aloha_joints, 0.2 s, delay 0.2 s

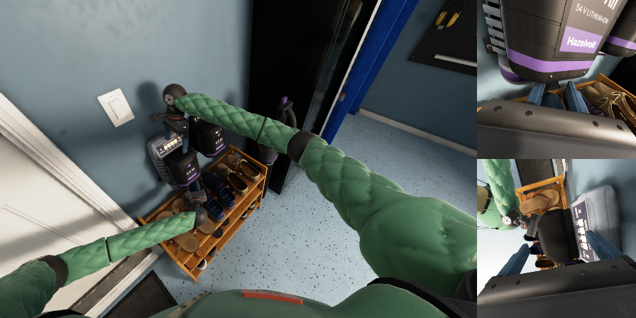R joints 62 6 -69 82 -106 95 -65, 745 219 513, -19 20 -96, 72 70 0, 110. L joints 25 37 -74 96 -51 -72 -71, 714 196 236, 96 22 -16, 22 -97 1, 40. Torso joints 790. Camera 142 -2 1085, 65 -6 -76, -8 -100 0
[0.430, 0.650, -1.297, 1.676, -0.891, -1.259, -1.246, 0.36, 1.079, 0.109, -1.196, 1.433, -1.858, 1.658, -1.135, 1.00, 0.790]

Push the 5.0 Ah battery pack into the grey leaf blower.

[0.431, 0.651, -1.300, 1.675, -0.957, -1.282, -1.232, 0.36, 1.079, 0.111, -1.196, 1.439, -1.859, 1.659, -1.131, 1.00, 0.790]
